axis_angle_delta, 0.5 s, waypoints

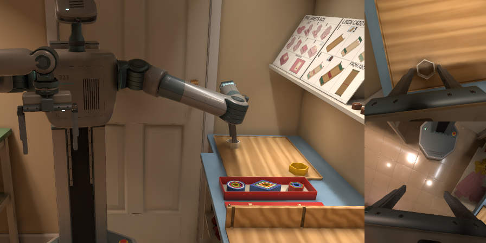R 510 -114 274, 0 0 -100, 0 100 0, 128. L -5 756 54, 5 17 -98, 95 -31 0, 78. Base. Camera 1619 -95 694, -90 32 -30, 32 95 4

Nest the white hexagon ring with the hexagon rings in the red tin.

right position: 0.0 0.0 0.0; rotation: 0.67 -0.74 0.04 0.1
left position: 0.0 0.0 -2.4
base: 0.0 0.0 0.0
